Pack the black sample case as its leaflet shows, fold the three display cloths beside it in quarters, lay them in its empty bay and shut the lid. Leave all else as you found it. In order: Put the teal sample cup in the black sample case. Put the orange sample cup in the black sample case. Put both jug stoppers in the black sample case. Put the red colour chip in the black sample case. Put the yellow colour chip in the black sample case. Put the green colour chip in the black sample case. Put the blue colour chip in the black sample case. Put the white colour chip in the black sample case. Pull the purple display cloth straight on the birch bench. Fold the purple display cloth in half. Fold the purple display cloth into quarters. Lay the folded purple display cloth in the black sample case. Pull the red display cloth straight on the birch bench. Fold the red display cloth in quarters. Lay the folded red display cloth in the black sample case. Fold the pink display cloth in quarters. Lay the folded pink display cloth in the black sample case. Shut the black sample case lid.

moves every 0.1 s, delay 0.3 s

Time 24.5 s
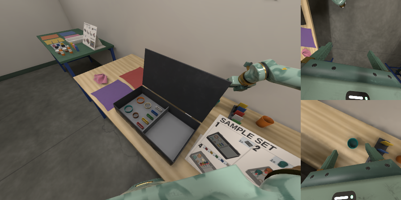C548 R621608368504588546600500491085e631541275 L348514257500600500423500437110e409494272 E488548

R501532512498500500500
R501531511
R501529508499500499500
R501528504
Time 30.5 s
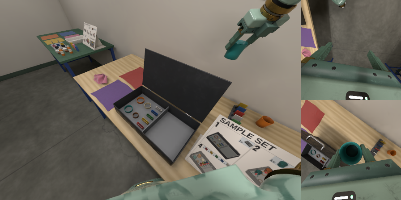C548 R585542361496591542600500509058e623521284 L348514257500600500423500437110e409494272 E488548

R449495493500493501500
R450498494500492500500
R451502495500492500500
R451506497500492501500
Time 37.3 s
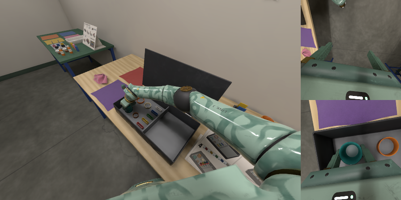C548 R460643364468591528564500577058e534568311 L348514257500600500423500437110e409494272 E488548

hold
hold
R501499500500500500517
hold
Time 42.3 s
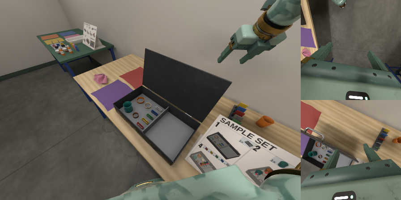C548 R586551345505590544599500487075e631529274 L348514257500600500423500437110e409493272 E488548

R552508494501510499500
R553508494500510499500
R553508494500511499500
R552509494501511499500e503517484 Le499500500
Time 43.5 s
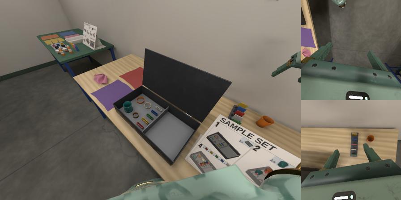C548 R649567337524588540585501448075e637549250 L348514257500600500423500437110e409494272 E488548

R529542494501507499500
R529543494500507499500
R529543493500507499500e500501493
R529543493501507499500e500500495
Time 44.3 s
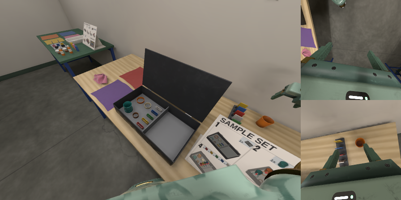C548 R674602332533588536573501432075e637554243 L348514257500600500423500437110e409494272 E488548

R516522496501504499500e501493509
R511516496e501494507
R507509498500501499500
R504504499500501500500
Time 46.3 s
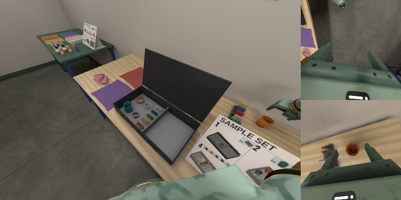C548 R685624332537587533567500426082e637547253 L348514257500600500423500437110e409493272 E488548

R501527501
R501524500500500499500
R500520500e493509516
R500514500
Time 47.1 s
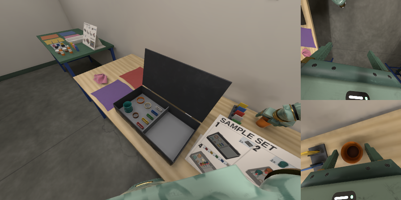C548 R686643333538586533567500425082e632548272 L348514257500600500423500437110e409494272 E488548

hold
hold
hold
R500500500500500500494
hold
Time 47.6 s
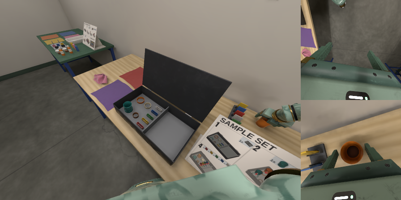C548 R686643333538587533567500425082e632548272 L348514257500600500423500437110e409494272 E488548

R500499500500500500494
hold
R500500499500500500494
hold
R500500500501500500494
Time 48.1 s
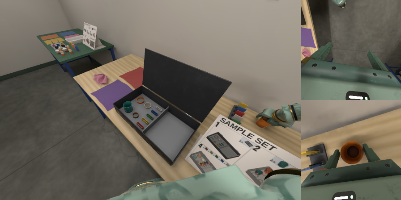C548 R686643333538587533567500425072e632548272 L348514257500600500423500437110e409494272 E488548

hold
R500499499500500500494
hold
hold
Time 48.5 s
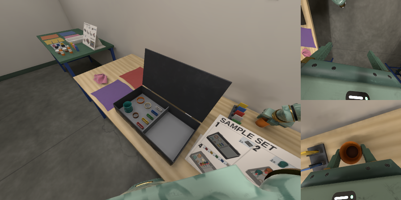C548 R686644333538586534567500425060e632548272 L348514257500600500423500437110e409494272 E488548

R499500500500500500504
hold
R500499500
hold
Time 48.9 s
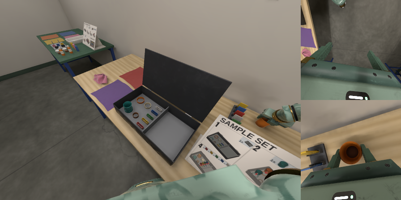C548 R686643333538586534567500425059e632548272 L348514257500600500423500437110e409494272 E488548

hold
hold
R500497500
R500492500
R500485499
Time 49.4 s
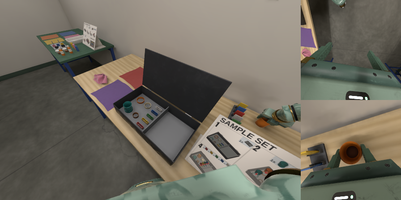C548 R686643333538586534567500425059e632548272 L348514257500600500423500437110e409494272 E488548

R499479499
R498472500500499501500
R496466501
R493460501500499500500e507492472 Le501500500
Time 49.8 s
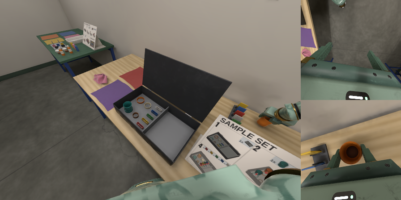C548 R686638333538586533567500425059e634545267 L348514257500600500423500437110e409494272 E488548

R490457502500498500500
R486455503500496500500
R481455506500495501500
R478456506500495500500
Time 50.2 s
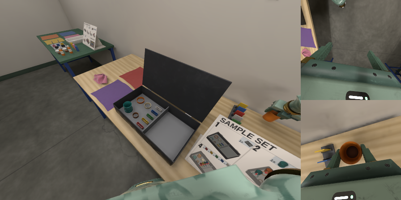C548 R683621333537586534568500427059e637542255 L348514257500600500423500437110e409494272 E488548

R475457506500495500500
R474457506500494501500
R474456506499494501500e500497493
R473456506499494501500e500499497
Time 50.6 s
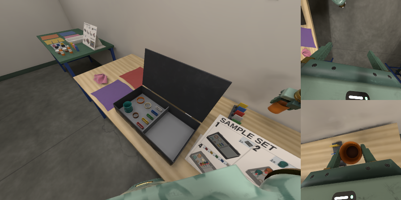C548 R674602336535586537573500432059e638540246 L348514257500600500423500437110e409494272 E488548

R473456507500494501500
R474457507500493501500
R473457506499493500500
R472458506499493500500
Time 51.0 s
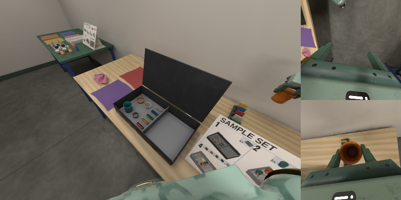C548 R663582338531586540579500439059e638538244 L348514257500600500423500437110e409493272 E488548

R470460507500493501500
R467464507500493501500
R463469507499493501500
R459474507499492500500
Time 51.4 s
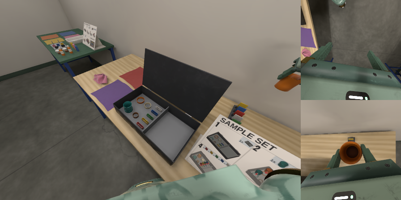C548 R652564340527586543585500447059e638536247 L348514257500600500423500437110e409493272 E488548

R456479508500491500500
R453483507500491501500
R450486507500491501500
R449488507500490500500
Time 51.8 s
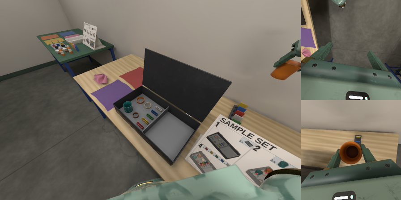C548 R635552343522586545590500457059e637536255 L348514257500600500423500437110e409493272 E488548

R449489507499490500500
R449488506499491501500e490500531
R449487506500491501500e488496530 Le500499500
R449487506500490500500e487495531
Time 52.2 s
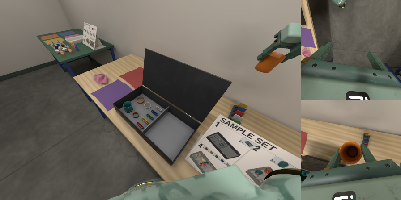C548 R614546346516587548595500470059e635536266 L348514257500600500423500437110e409493272 E488548

R450487506500491500500e484495533
R449488506500491500500e483493532
R450488506500491500500e481488528 Le500501500
R450490506500491501500e480485525
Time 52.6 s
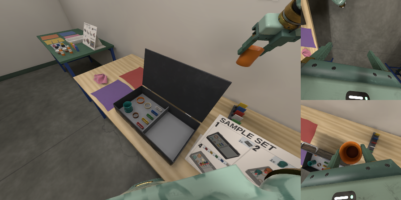C548 R592542349509587549598500483059e629535280 L348514257500600500423500437110e409494272 E488548

R450492506501491501500e479485524
R450497505501492501500
R451502505500493501500
R452507505500494500500
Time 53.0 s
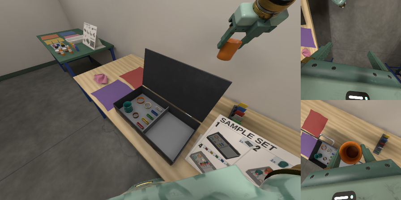C548 R570537352502587550600500496059e620528291 L348514257500600500423500437110e409494272 E488548

R452511505500494500500
R451513505500494501500e473498521 Le500501500
R451515505500494501500e473498520
R452516504501495500500e471501519
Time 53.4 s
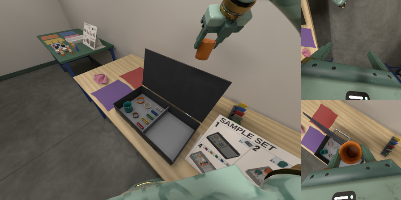C548 R549540354498587550600500505059e609527302 L348514257500600500423500437110e409494272 E488548

R452516504501495500500
R452516505500495501500e467502517
R452516505500495501500e466501515
R452515505501495501500e466502513
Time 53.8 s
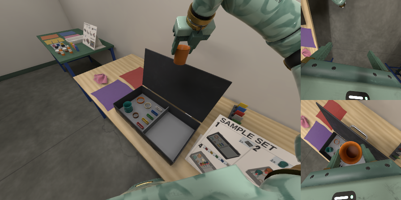C548 R528547356494587549599500513059e595527311 L348514257500600500423500437110e409494272 E488548

R452516505501495501500e466501511
R455518506500495500500e467503509
R459521507500495500500e467508508
R465525510501496501500e473512506
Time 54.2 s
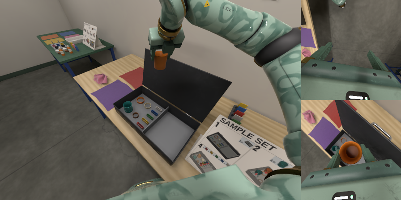C548 R507554359490587549598500520059e580527317 L348514257500600500423500437110e409494272 E488548

R471530512501497501500e475512505
R477535514e479517504
R482539517e482522503
R486543518e486521501
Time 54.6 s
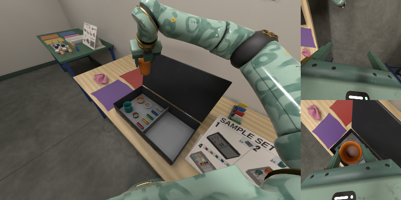C548 R491565363487587548597500525059e567530320 L348514257500600500423500437110e409494272 E488548

R488544519e486519500
R490544519
R491544519
R493543518
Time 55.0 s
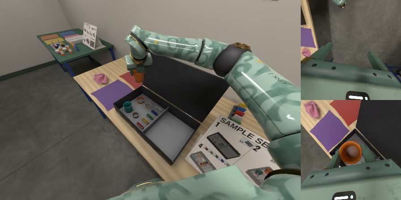C548 R484583371487587548597500526059e559539321 L348514257500600500423500437110e409494272 E488548

R495542516501499500500
R498539514e488519496
R500537513e489515496
R503535511
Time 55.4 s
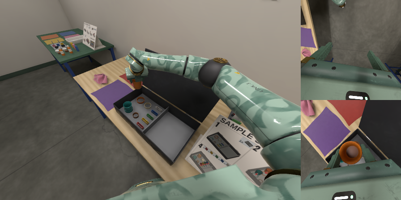C548 R480602378487587548596500526059e551550319 L348514257500600500423500437110e409494272 E488548

R504533508
R505530506
R504527504
R503523503
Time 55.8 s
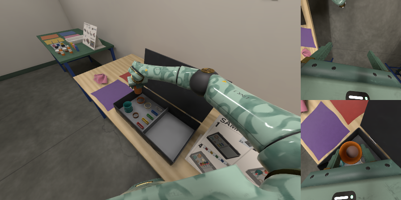C548 R480617383487587548596500527059e547557317 L348514257500600500423500437110e409494272 E488548

R502518502
R502512500
R501506500
R501503500
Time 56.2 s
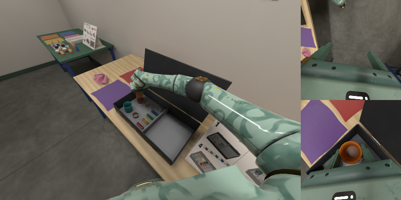C548 R481627385487587548596500526059e544563315 L348514257500600500423500437110e409494272 E488548

hold
hold
hold
hold
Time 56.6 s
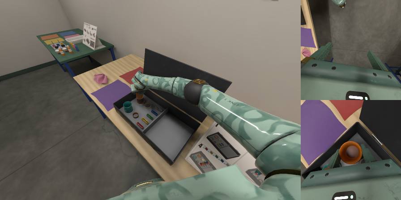C548 R481629385487587548596500526059e543564315 L348514257500600500423500437110e409494272 E488548

hold
R501498499
hold
R501499500
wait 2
R500500499
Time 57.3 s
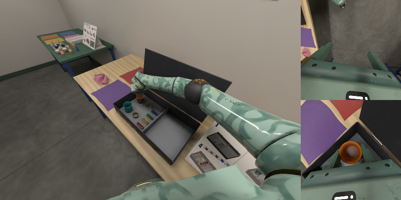C548 R481629385487587548596500526059e544564315 L348514257500600500423500437110e409494272 E488548

R500502499
R501504500
R501505501
R500505500
R500504500
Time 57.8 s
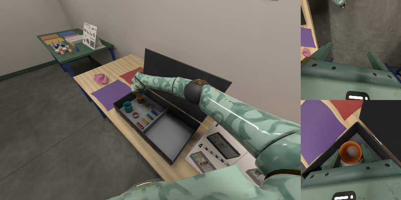C548 R481630385487587548596500526059e543564315 L348514257500600500423500437110e409494272 E488548

R501504500
R501505500
R500505500
R500505500
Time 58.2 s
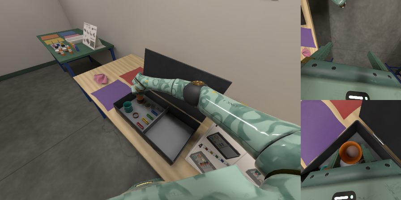C548 R482632385487587548596500526059e543566314 L348514257500600500423500437110e409494272 E488548

R501505500
R501505500
R501505501
R500505500
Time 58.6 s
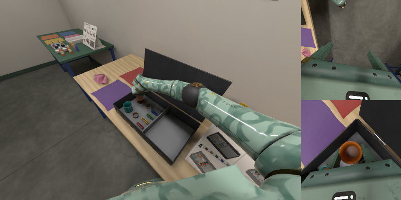C548 R482635385487587548596500526059e541567313 L348514257500600500423500437110e409494272 E488548

R500504500
R500504499
R500505499
R500505500
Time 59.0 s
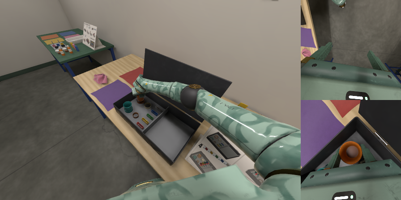C548 R482637386487587548596500526059e540568312 L348514257500600500423500437110e409494272 E488548

R500504500
R500504499
R501504499
R501505499
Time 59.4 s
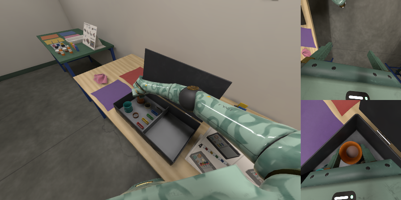C548 R482640386487587548596500526059e539569312 L348514257500600500423500437110e409494272 E488548

R500505499
R500505499
R500504499
R500499500500500500500
